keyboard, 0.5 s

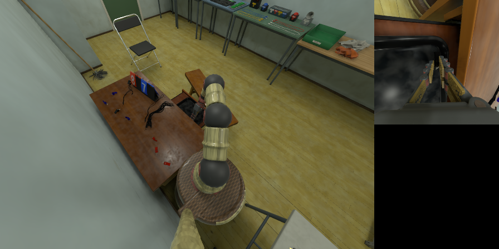R 55 1035 661, -37 86 -34, -64 -50 -58, 15. Base. Camera 1074, 0 86 50, 100 0 0

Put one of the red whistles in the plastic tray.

> a1 r1 s1 z15
